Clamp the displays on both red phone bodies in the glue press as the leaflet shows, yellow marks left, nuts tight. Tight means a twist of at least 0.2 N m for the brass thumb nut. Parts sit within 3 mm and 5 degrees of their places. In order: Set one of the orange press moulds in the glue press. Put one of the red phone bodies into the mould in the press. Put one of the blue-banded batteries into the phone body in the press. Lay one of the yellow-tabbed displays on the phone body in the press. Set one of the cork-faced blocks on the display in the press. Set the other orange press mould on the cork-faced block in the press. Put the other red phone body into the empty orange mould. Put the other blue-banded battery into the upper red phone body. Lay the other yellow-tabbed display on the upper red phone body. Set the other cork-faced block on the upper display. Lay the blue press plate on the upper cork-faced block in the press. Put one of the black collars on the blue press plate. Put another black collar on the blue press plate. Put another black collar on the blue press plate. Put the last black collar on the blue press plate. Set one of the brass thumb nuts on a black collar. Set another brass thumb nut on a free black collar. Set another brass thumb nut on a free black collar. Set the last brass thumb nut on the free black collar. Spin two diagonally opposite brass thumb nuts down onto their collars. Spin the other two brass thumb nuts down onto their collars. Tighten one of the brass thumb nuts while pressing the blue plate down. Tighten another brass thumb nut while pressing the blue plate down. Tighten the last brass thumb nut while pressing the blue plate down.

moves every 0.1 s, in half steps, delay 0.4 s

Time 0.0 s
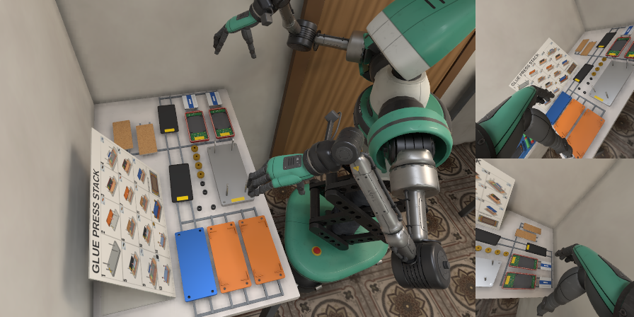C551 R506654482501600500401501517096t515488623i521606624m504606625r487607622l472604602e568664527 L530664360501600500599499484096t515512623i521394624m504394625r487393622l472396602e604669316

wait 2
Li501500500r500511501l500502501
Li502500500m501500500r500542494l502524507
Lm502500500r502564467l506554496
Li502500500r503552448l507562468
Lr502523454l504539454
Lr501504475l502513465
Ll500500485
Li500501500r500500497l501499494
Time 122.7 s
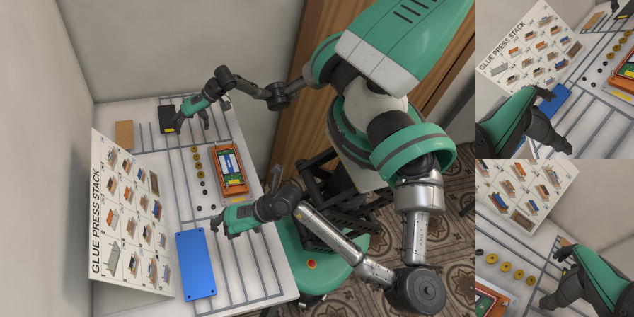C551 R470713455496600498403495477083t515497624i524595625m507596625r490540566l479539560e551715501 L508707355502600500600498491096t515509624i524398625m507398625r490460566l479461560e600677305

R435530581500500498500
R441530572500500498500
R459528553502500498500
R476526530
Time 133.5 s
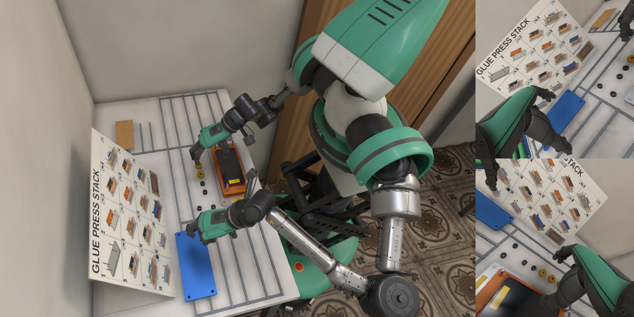C551 R489710419499600502403500477076t514501624i524593625m506592625r490540566l478539560e537719481 L493707351502600500600498491096t515509624i524398625m507398625r490460566l479461560e585677301

R443500531
R422504542498498500500
R409508547
R407510549
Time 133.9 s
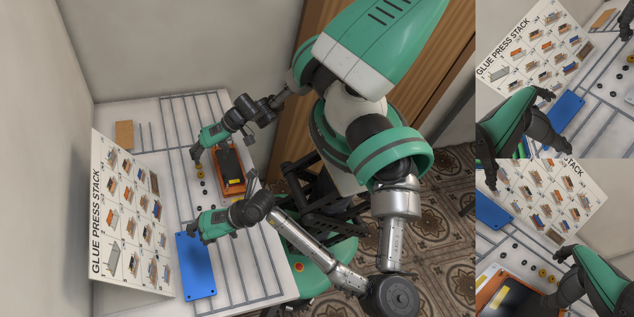C551 R488710419499600502403500477076t514501624i524593625m506592625r490540566l478539560e537718482 L493707351502600500600498491096t515509624i524398625m507398625r490460566l479461560e585677301

R407512549
R407516549500498500500
R407518549
R407518549498498502500
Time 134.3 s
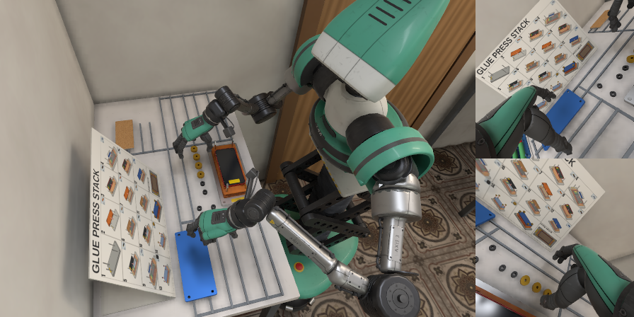C551 R473711427500600502403500476076t515501624i524593625m506592625r490540566l478539560e534716486 L493707351502600500600498491096t515509624i524398625m507398625r490460566l479461560e585677301

R407516549
R407516549
R407516549
R407518549500498500500
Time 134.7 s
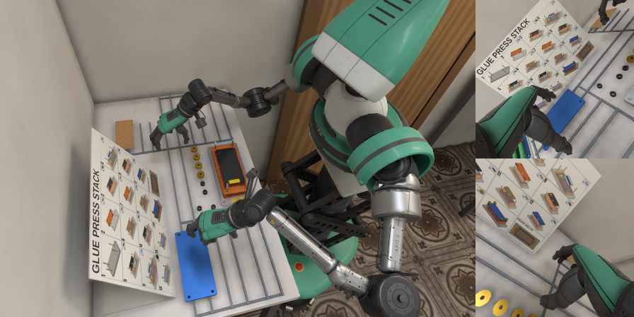C551 R453715438501600502403501475076t515501624i524593625m506592625r490540566l478539560e529712490 L493707351502600500600499491096t515509624i524398625m507398625r490460566l479461560e585677301

R407518549
R409518549
R411518546500498502500
R418518541
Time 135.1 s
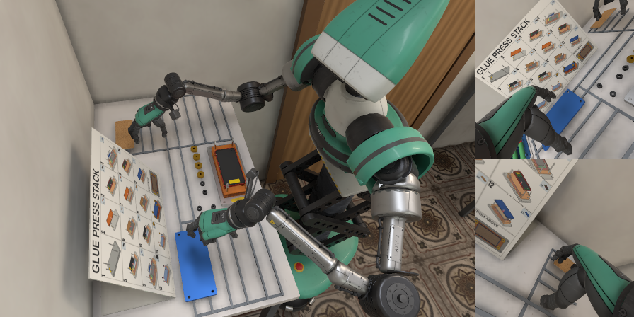C551 R433718448501600500403501475076t515501624i524593625m506592625r490540566l478539560e523706490 L493707351502600500600499491096t515509624i524398625m507398625r490460566l479461560e585677301

R441520529
R466520518
R484514507500500502500
hold
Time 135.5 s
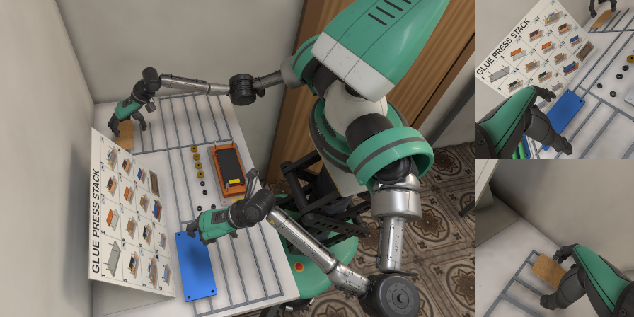C551 R414723459502600500404502473076t514501624i524593625m506592625r490540566l478539560e514696488 L493707351502600500600498491096t515509624i524398625m507398625r490460566l479461560e585677301

hold
hold
R506510501500506500500
R509522504500510500500
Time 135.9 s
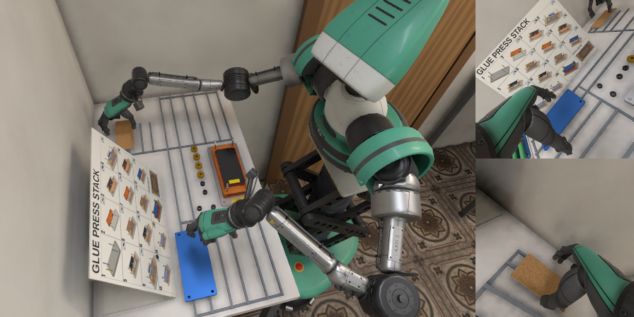C551 R405727463502600499404501473076t514501624i524593625m506592625r490540566l478539560e510688485 L493707351502600500600498491096t515509624i524398625m507398625r490460566l479461560e585677301

R509526504502510500500
R506524501
R502522500500502500500
R500518500
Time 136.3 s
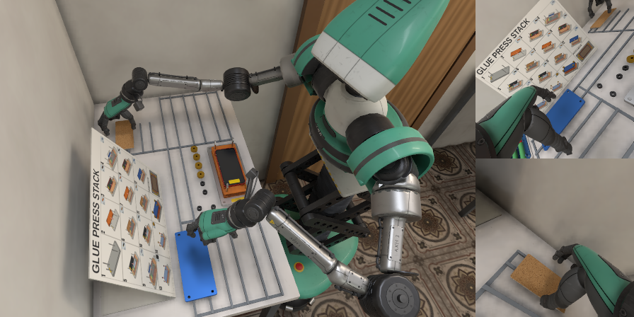C551 R405727463501600499403501475076t514501624i524593625m506592625r490540566l478539560e510689485 L493707351502600500600498491096t515509624i524398625m507398625r490460566l479461560e585676301

R500510500
hold
Rm500501500
hold
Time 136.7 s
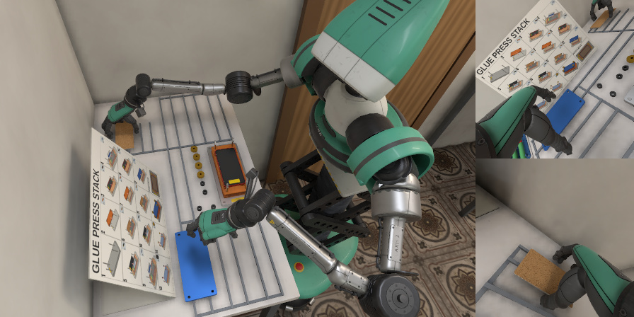C551 R407732464501600500402501479076t514501624i524593625m506592625r490540566l478539560e512693486 L493707351502600500600498491096t515509624i524398625m507398625r490460566l479461560e585677301

Rt501504500i500497500m500497500
Rt501506500i500491500m500491500
Rt500506500i500490500m500489500
Rt500506500i500495500m500495500
Rt500506500i500497500m500496500
Rt500504500m500499500
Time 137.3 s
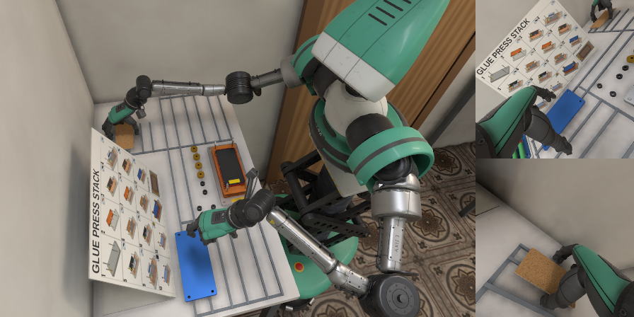C551 R407734464501600499402501479076t515502624i524592625m506593625r490540566l478539560e512693485 L493707351502600500600498491096t515509624i524398625m507398625r490460566l479461560e585677301

Rt500509500i500495500m500496500r500501498l501500498
Rt501514500i499492500m500493500r500500497
Rm500493499l501500497
Rt501515499i499491499m500491499r500500497
Rr500500497l501500497
hold
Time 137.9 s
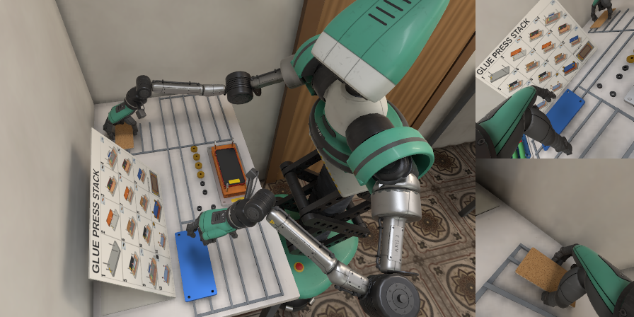C551 R407734464501600499402501479061t515508624i524584625m506584625r490540565l479539559e512693486 L493707351502600500600498491096t515509624i524398625m507398625r490460566l479461560e585677301

Rr500500497l500500498
Rt501516499l500500498
R500504500 L500502500
Rr500501498l500501498e503482496 Le505490503
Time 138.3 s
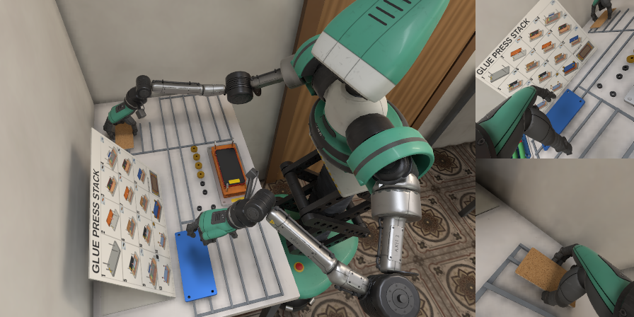C551 R407734464501600500402501479059t515509624i523583625m507583625r490540561l479539555e512693486 L493707351502600500600498491096t515509624i524398625m507398625r490460566l479461560e585677301

Re505466493 Le507480505
Re504452489 Le511472506
Rm499493499r500501499l500501499e503448486 Le511472508
Re501442484 Le511472508
R500502500e500440482 Le509472508
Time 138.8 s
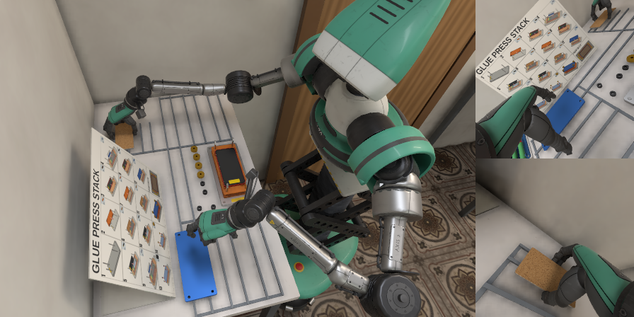C551 R407734464501600500402501479059t515508624i523582625m507582625r490540558l479540553e512692485 L493707351501600500600499491096t515509624i524398625m507398625r490460566l479461560e585676302

Rr499501499l500501499e498442481 L500500500e509474506
R500500500e497450483 Le507480505
Re498462489 L500498502
hold
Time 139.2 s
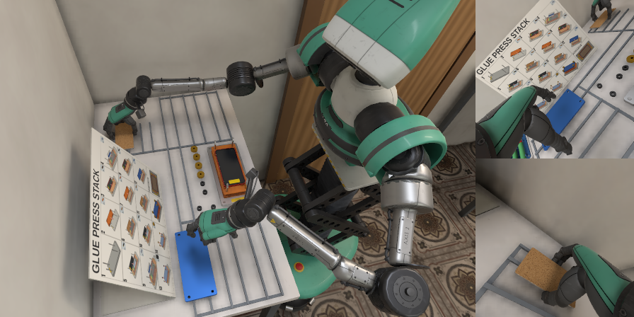C551 R407734464501600499402501479059t515508624i523582625m506583625r490541557l478541552e513681483 L493707351502600500600498491096t515509624i524398625m507398625r490460566l479461560e587670303

L500498500
hold
hold
hold
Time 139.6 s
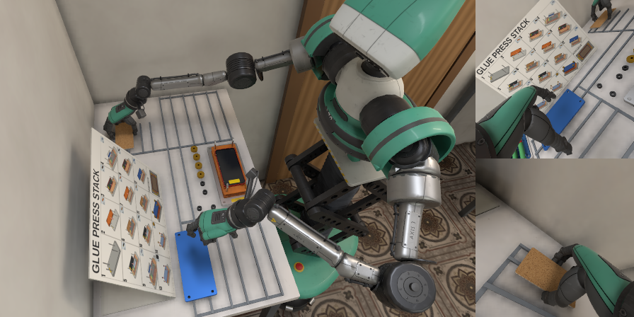C551 R407734464501600500402501479059t515508624i523582625m506583625r490542556l478542551e512670479 L493707352502600500600498491096t515509624i524398625m507398625r490460566l479461560e589666304

R502480500
R507462497
R524450491
R547448481
R571456471
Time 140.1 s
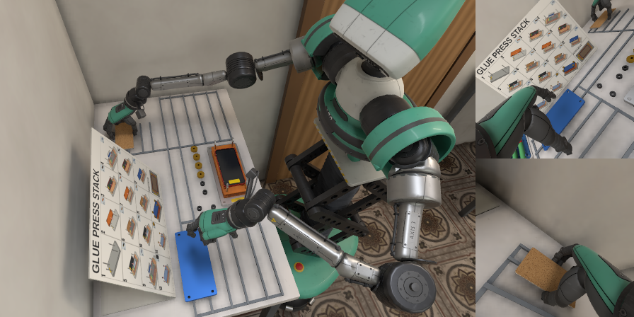C551 R407734464501600500402501479059t515508624i523582625m506582625r490542556l478542551e512669479 L493707351502600500600498491096t515509624i524398625m507398625r490460566l479461560e589666304

R591466465
R602476461
R602476459
R600476459
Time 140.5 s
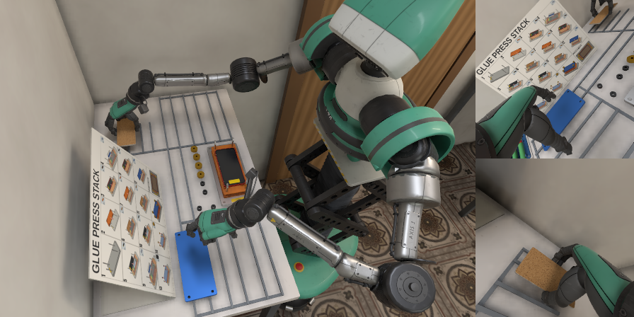C551 R410727462501600500402501479059t515508624i523582625m506583625r490542556l478542551e517679485 L493707352502600500600498491096t515509624i524398625m507398625r490460566l479461560e589666304

R600476459
R600476459500498498500
R600476459
R602476459e543526498
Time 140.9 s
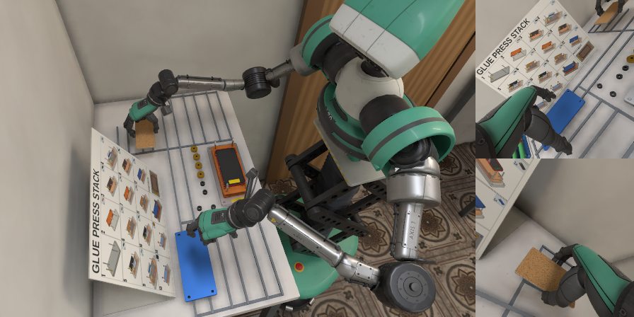C551 R431720454500600500402500479059t515508624i523582625m506583625r490542556l478542551e529693493 L493707351502600500600498491096t515509624i524398625m507398625r490460566l479461560e589666304

R602476459
R600478457498498500500t500516499r500501500
R602484457
R602490457500498498500
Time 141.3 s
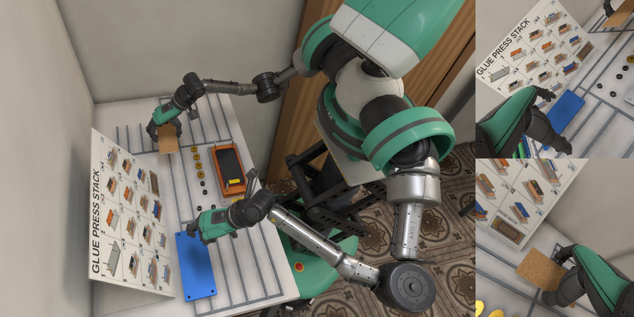C551 R453715445500600500402500479059t515508624i523582625m506583625r490542556l478542551e539700496 L493707351502600500600498491096t515509624i524398625m507398625r490460566l479461560e589666304

R602494457
R602498457
R600500457
R585512464
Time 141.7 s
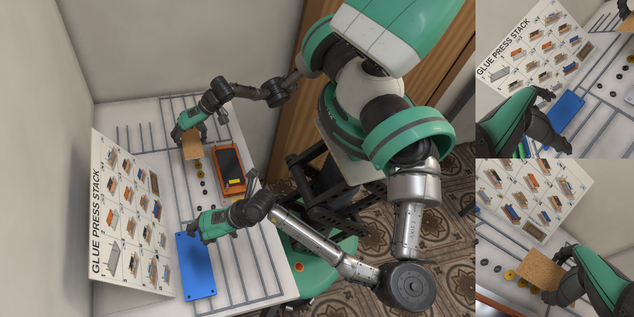C551 R474711436500600499403499478059t515508624i523582625m506583625r490543556l478542551e548705495 L493707351502600500600498491096t515509624i524398625m507398625r490460566l479461560e589665304

R562528474
R535540487
R513540494
R502528498
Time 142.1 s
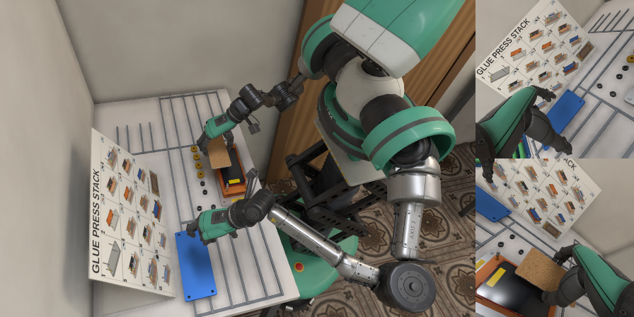C551 R493710428500600500403500477059t515508624i523582625m506583625r490543556l478542551e556709493 L493707351502600500600498491096t515509624i524398625m507398625r490460566l479461560e589665304

R500510500 L500500500
hold
hold
hold
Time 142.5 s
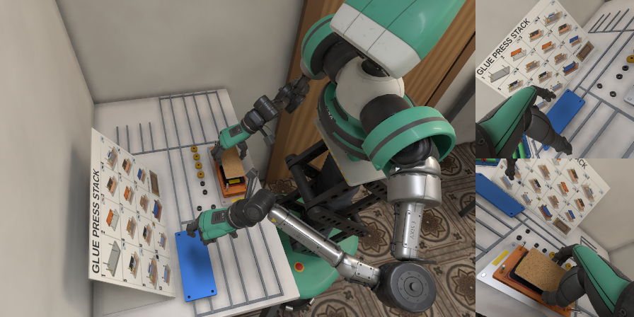C551 R505717423500600500403500477059t515508624i523582625m506583625r490543556l478542551e563710495 L493707351502600500600498491096t515509624i524398625m507398625r490460566l479461560e589665304

hold
R498508500
R498516500498498498500
R500518500
R500514500
hold
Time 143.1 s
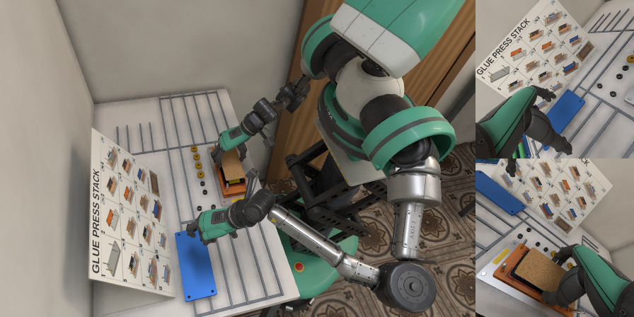C551 R505719423501600500403501477059t515508624i523582625m506583625r490543556l478542551e564710495 L493707351502600500600498491096t515509624i524398625m507398625r490460566l479461560e589665304

hold
hold
hold
Rt500508500i500496500m500497500
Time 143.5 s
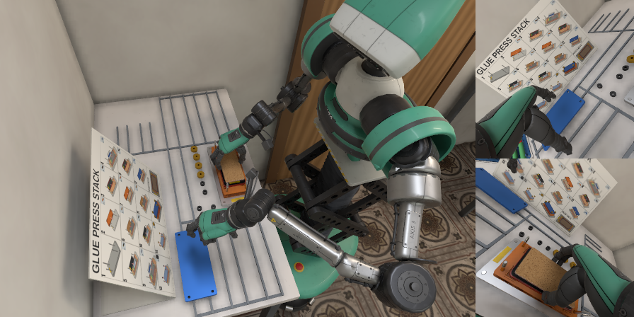C551 R504722423502600499403501476059t515508624i523582625m506582625r490543556l478542551e565710496 L493707351502600500600498491096t515509624i524398625m507398625r490460566l479461560e589665304

Rt500501500i500500501m500500501
Rt500499500i500501500m500501500
Rt500499500i500502500m500502500
Rt500499500i500502500m500503500
Rt500498500i500503500m500504500
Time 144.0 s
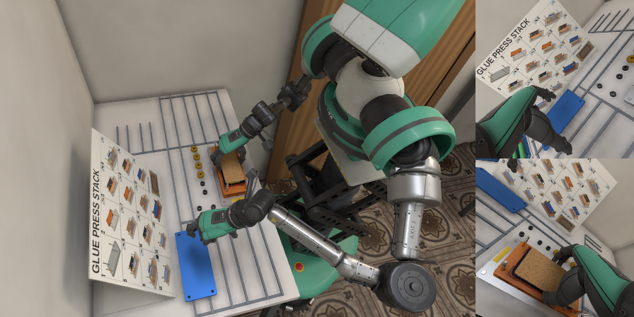C551 R504723423501600499403501476060t514508625i523582625m506582625r490543556l478542551e565710496 L493707351502600500600498491096t515509624i524398625m507398625r490460566l479461560e589665304

Rt500497500i500505500m500508500r500499502l500499503
Rm500509501r500498506
Rt500499500m501510501r500499505l501498506
Rt500501500m501511501r500499503l500499503
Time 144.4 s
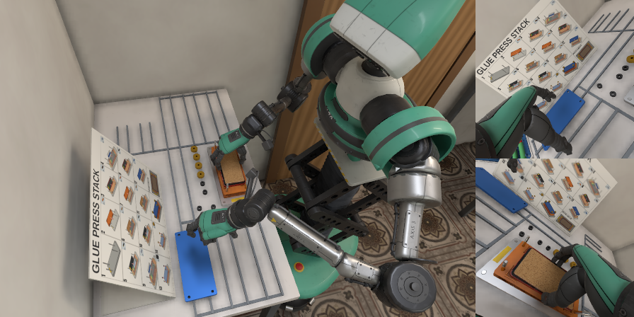C551 R504723423501600500403501476063t515506624i523585626m506583625r490543556l478542551e565710497 L493707351502600500600498491096t515509624i524398625m507398625r490460566l479461560e589665304

Rm501504500r500500502l500500503
R500500500m500498500r500500502l500500502
Rm500496500r500500502
Rr500500502
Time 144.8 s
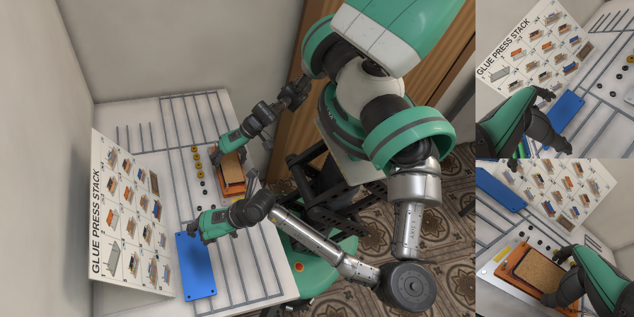C551 R504723423501600500403501476072t514503624i524589625m506591626r490541561l478540555e565710496 L493707351502600500600498491096t515509624i524398625m507398625r490460566l479461560e589665304

Rr500500502l501500501
R502500500500500502500
R504500501501500504500
R504500501r500499501l500499501
